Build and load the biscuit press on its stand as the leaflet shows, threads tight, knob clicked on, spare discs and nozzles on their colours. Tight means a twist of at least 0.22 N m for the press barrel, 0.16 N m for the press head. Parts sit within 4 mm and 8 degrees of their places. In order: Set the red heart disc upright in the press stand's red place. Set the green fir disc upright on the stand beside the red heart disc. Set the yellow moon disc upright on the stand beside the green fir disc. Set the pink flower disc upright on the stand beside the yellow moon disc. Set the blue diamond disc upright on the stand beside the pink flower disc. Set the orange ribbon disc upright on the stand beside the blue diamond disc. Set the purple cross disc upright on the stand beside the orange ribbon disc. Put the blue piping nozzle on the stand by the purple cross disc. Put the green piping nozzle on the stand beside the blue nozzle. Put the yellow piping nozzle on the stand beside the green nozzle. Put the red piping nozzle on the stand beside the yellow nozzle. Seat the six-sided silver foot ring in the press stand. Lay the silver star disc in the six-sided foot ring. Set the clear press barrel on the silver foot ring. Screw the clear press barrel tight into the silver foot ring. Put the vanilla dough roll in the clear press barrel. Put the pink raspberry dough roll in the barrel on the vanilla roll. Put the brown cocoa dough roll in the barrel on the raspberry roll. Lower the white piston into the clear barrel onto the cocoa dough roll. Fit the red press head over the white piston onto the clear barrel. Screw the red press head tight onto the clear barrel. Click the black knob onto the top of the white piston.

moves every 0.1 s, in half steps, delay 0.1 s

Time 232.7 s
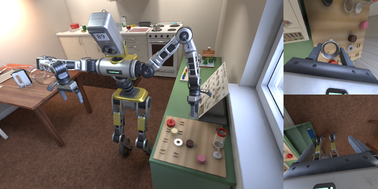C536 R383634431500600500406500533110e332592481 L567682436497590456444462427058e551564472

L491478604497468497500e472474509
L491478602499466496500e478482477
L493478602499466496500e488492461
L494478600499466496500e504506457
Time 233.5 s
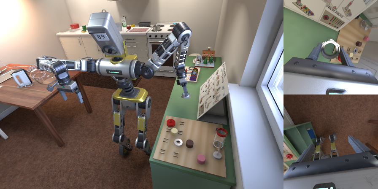C536 R383634431500600500406500533110e332592481 L564673477520587455478459411058e548562468

hold
hold
hold
B499500500
B494500500
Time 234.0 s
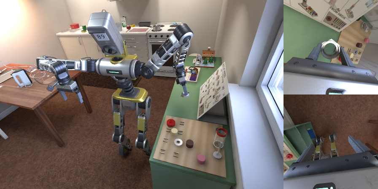C536 R383634431500600500406500533110e332592481 L564673478521587455480459411058e549563467

B484500500
B472500500
B461500501
B452500501
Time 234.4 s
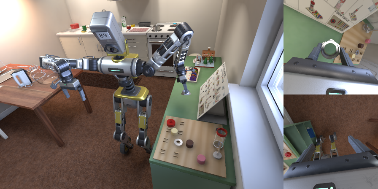C536 R385635437500600500406500533110e334592487 L566673484521587456480460411058e551563473

B445500501
B440500501
B436500501
B433500501
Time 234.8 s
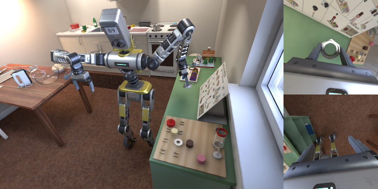C536 R393634459500600500406500533110e341592508 L573673506521587456480459411058e559563495

B434500501
B436500501
B441500500
B447500500
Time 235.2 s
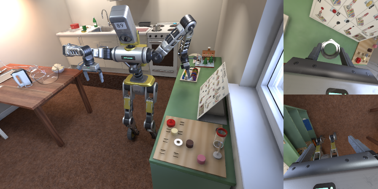C536 R404634489500600500405500533110e351592534 L584673537521587455480459411058e568563522

B455500501
B464500501
B475500500
B486500500
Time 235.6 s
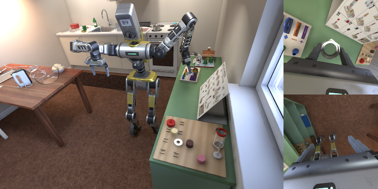C536 R410634506500600500405500533110e358592553 L590673555521587455480459411058e575563542

hold
hold
hold
hold
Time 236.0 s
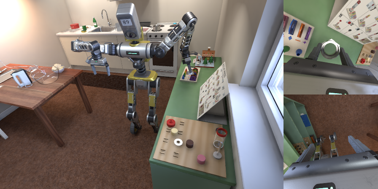C536 R410634508500600500405500533110e359592557 L591673556522587456480459411058e576563545

hold
hold
hold
L504500514502496501500e508510486
L511498532504490501500e519524472
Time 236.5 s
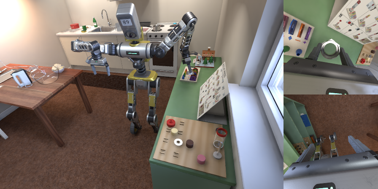C536 R410634508500600500405500533110e359592557 L591673556522587456480459411058e576563545

L520498554508484500500e531540463
L526498570512478501500e551582438
L530498584514474502500e569634420
L533498593515472500500e569664443
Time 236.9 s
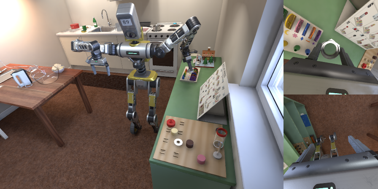C536 R410634508500600500405500532110e359592557 L594673565525589461489463408058e583573536

L535498602515470498500e556656479
L535496608516468501500e540636514
L535496608516466503500e530618532
L534498606517468505500
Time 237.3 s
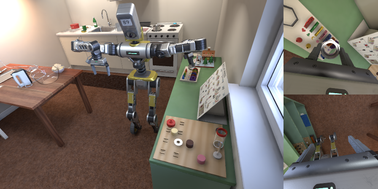C536 R411634508500600500405500533110e359592557 L602672588530593480512475404058e595605529

Re500500500 L533498608517468507500e515576550
L533498609517468507500e511558555
L533498609519468506500e507540560
L529506600517470507500e504532551
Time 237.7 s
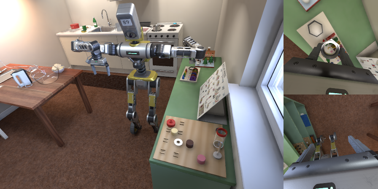C536 R411634508500600500405500533110e359592557 L609671611528596498536488407058e599623540

L525522580513476506500
L516552553510484503500
L509572528506492502500
L504572509
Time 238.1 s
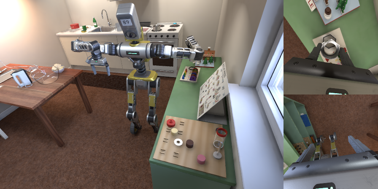C536 R410634508500600500405500533110e359592557 L614677629523597512552498415058e599630550

L502558501
L501536498
L501518498e501496498
L500506500e502490501
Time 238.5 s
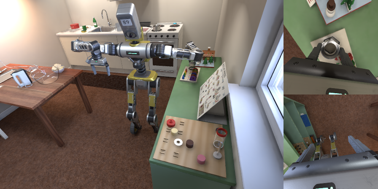C536 R411634508500600500405500533110e359592557 L615688630522597513553499415058e599633551

Le501496498
hold
hold
hold
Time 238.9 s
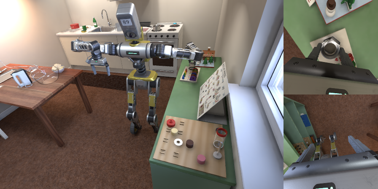C536 R411634508500600500405500532110e359592557 L615690630523597513553499415058e599632551

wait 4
L499500498
hold
hold
hold
L505506497
L509516496
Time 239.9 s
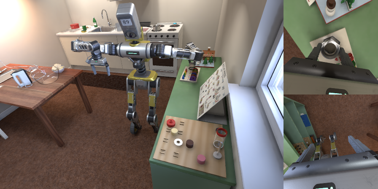C536 R410634508500600500405500533110e359592557 L614690630523597513553499415058e599632551

L509526496
L507528498
L505520497502502499500
L502512499
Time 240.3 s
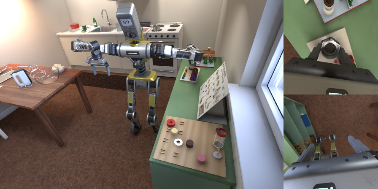C536 R411634508500600500405500533110e359592557 L616695629522597513553499415058e599633550

L500506500500500500500
hold
hold
hold
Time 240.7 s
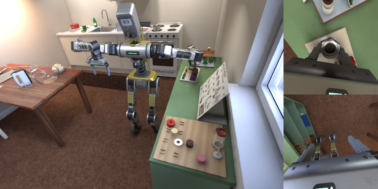C536 R410634508500600500405500533110e359592557 L617696629523596513553499415058e598633550

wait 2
L499500502500498500500
L499504502
L499508502
L499510502
L499510502
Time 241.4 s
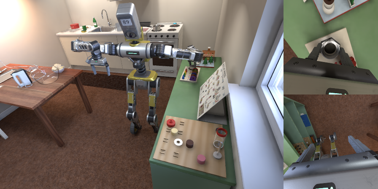C536 R410634508500600500405500533110e359592557 L616697629523596514553499415058e598634551

L500508500
L500508500
hold
hold
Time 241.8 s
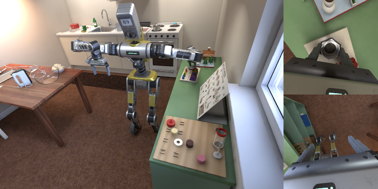C536 R410634508500600500405500533110e359592557 L616699629523596514553499415058e598634551

L500502500500500500514
hold
L500502500
hold
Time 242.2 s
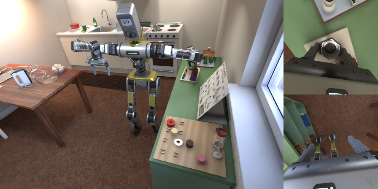C536 R411634508500600500405500532110e359592557 L616699629523596514553499415072e598634551

hold
L500492500
L500482500
L497466495
L494454486499504502493
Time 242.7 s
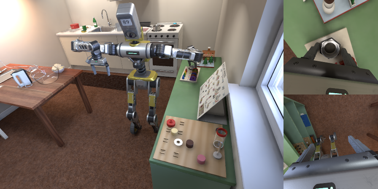C536 R411634508500600500405500533110e359592557 L616697629523596514553499415072e598634551

L489452466499514504500
L483458443498524506500
L476468424498530508500
L471474414497532510500
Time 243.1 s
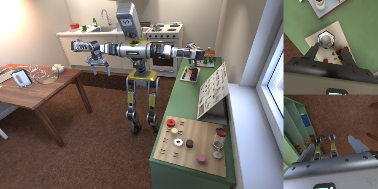C536 R411634508500600500405500533110e359592557 L614688622522597511545500411072e599627544

L469478412495534509495
L471480413495534509500
L469480412497534510500
L467478411499536510500
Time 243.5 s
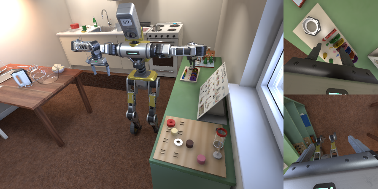C536 R411634508500600500405500533110e359592557 L607682602517598504519500402060e597614531

L467478411499536510500
L469478412499536510500
L472480417500534508500
L474482426502530509500
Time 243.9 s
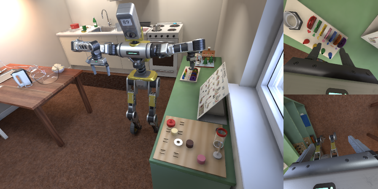C536 R410634508500600500405500533110e359592557 L601678585512599500495501400060e588599517

L479486444500522508500
L488490463498514506500
L494496484499506502500
L499498496
